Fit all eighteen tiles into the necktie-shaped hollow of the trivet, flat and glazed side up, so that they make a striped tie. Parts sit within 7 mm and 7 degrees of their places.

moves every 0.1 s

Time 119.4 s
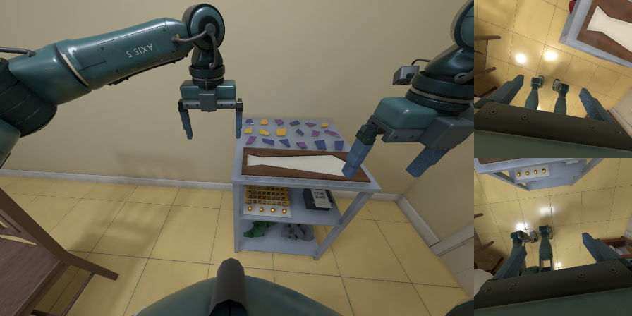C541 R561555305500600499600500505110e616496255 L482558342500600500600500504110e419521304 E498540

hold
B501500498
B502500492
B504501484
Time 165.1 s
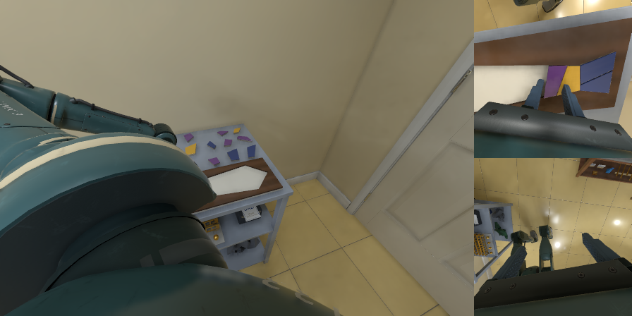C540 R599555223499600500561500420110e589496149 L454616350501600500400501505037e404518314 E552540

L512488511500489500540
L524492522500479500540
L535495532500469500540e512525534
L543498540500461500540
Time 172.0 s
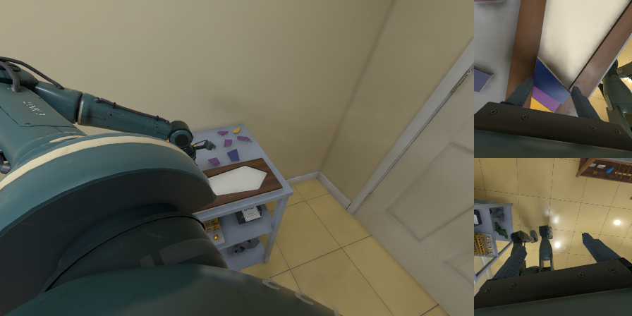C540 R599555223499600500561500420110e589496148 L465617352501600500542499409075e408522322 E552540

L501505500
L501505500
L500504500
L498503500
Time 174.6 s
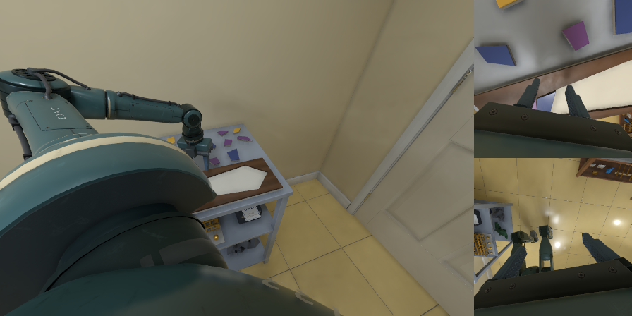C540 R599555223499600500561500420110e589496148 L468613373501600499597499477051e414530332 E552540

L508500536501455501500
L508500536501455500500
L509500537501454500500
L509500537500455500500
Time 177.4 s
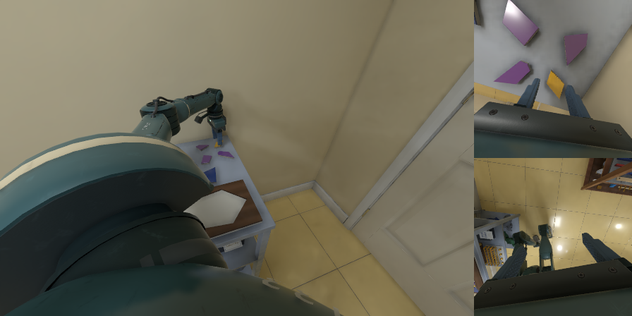C540 R596557224499600499561500421110e586497149 L477619425500600500455500589051e449554355 E552540

hold
hold
hold
hold
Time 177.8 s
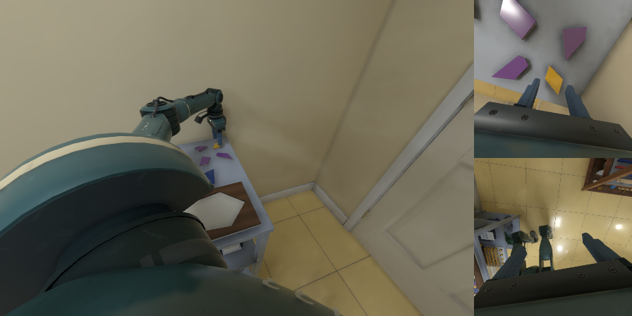C540 R595557223499600500561500421110e585497149 L476618424501600501455500589051e449554354 E552540

hold
hold
L499505500
L498509501
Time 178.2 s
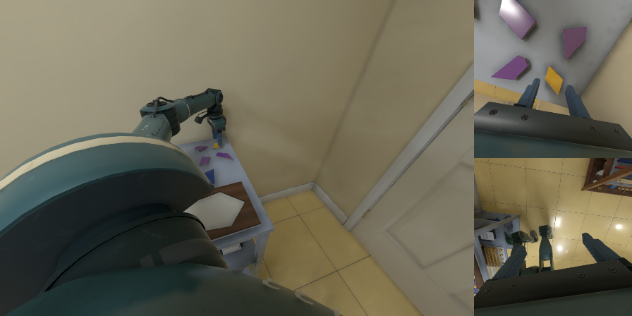C540 R595557223499600500561500421110e585497149 L476619424501600501455500589051e449554354 E552540

L499510501
L499508500
L500508500
L500508500
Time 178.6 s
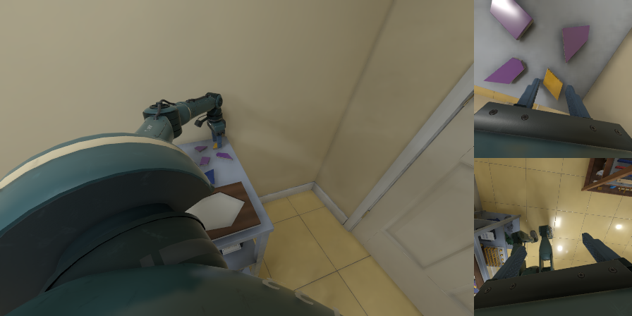C541 R593554219499600500561500421110e583494144 L473620420501600501455500589051e447553350 E552540

L500505500
hold
L500500500
L500501500500500500476
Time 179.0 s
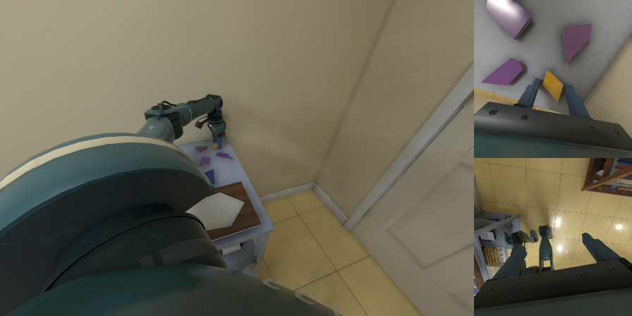C541 R593554219499600500561500421110e583494144 L473621420501600501455500589051e448553350 E552540

hold
L500500500
hold
hold
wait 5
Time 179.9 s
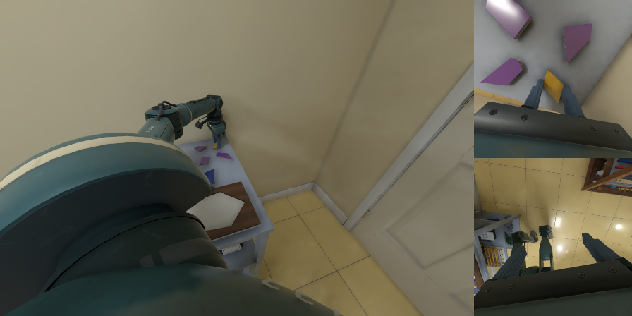C541 R593554219499600500561500421110e583494144 L473622420501600501455500589037e448554350 E552540

L499499499
hold
hold
hold
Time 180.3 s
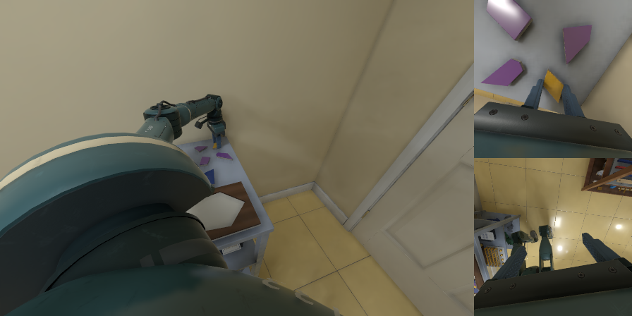C541 R593554219499600500561500421110e583494144 L473621420501600501455500589037e447553350 E552540

L500495500
L500488499
L501482496500504500500
L502479491500511500500
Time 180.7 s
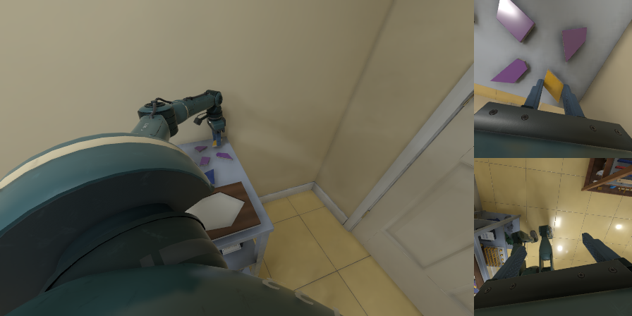C541 R593554219499600500561500421110e583494144 L473616418501600501460499591037e445551349 E552540

L503484483500521500500
L504491476499529499500
L505497469499537500500
L506499465500542500500
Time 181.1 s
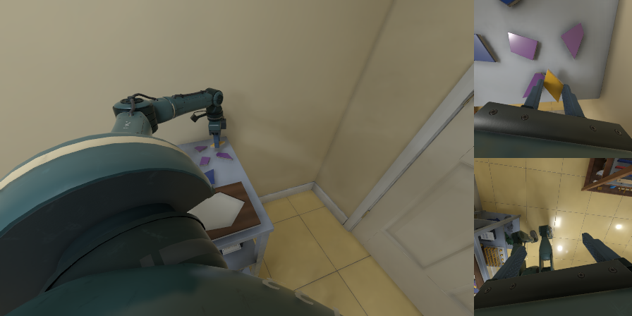C541 R593554219499600500561500421110e583494144 L475612407500600501508499600037e433547346 E552540

L507500463499544500500
L506500463499544500500
L506500464499544500500
L506500464499544500500
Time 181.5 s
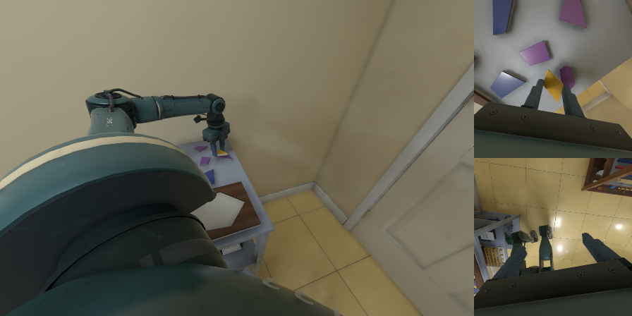C541 R593554219499600500561500421110e583494144 L477612390501600501569499573037e423542341 E552540

L507500463499543500500
L507500463500543500500
L506500464500544500500
L506500464499544500500
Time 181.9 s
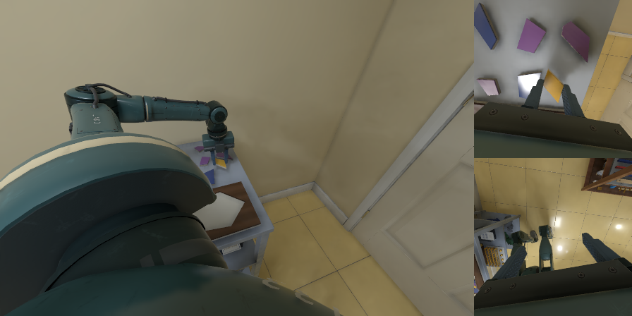C541 R593554219499600500561500421110e583494144 L480612376501600501598499522037e417538337 E552540

L506500464499544500500
L506500464499544500500
L506499464500544500500e493498495
L506500465500543500500
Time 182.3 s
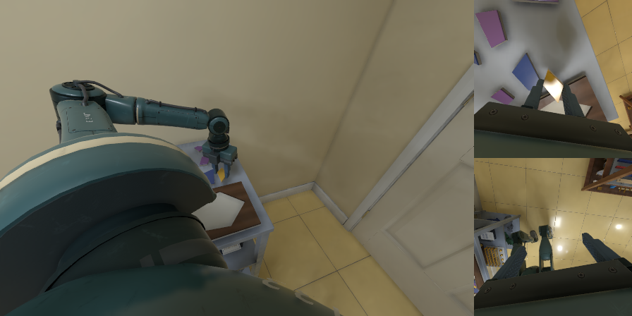C541 R593554219499600500561500421110e583494144 L483612358501600501586499448037e414535335 E552540

L506501468500539500500
L505503472499533500500
L503504481499523500500
L502504488500514500500
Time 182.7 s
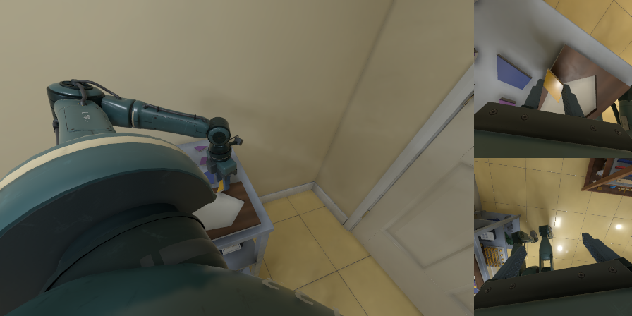C541 R593554219499600500561500421110e583494144 L484613347501600500555499417037e413535334 E552540

L501502495500507500500
hold
L500500500
hold
B499500500
B492501500
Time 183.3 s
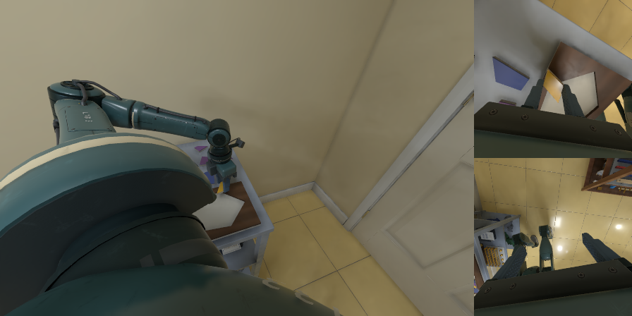C541 R593554219499600500561500421110e583494144 L484614346501600500552499415037e414535334 E552540

B479502500
B466504500
B454506500
B446507500
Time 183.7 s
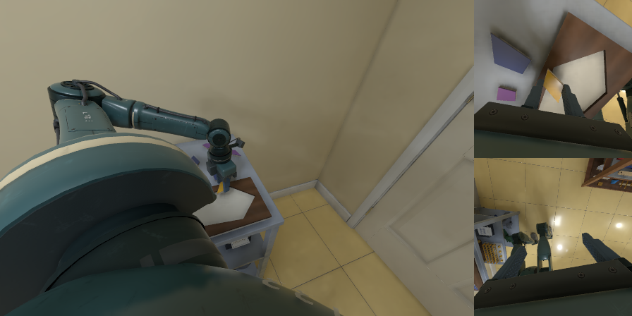C539 R595555219499600499561500421110e586496145 L487615346501600500552499415037e416536334 E552540

B442507500
B442507499
B446507499
B453506500
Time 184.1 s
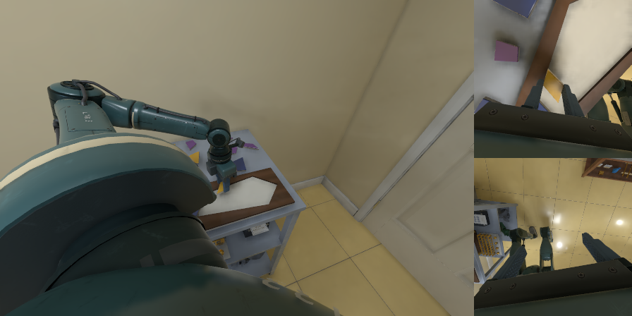C540 R595556220499600500562500422110e587497145 L486616346501600500553499415037e415537333 E552540

B464505500
B477503500
B490501500
hold
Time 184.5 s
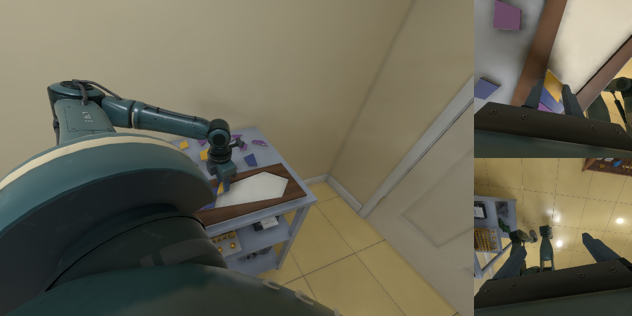C540 R596555221500600500562500421110e588496146 L488615348501600500552499415037e417536335 E552540

hold
hold
hold
hold
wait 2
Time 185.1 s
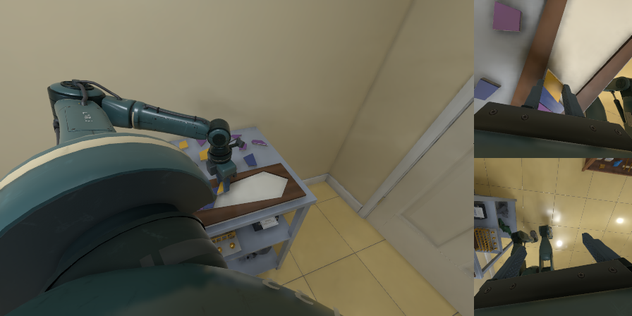C540 R595559220499600500562500421110e586500145 L487619346501600500552499415037e416540334 E552540

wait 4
L501500501
hold
hold
hold
L500501500
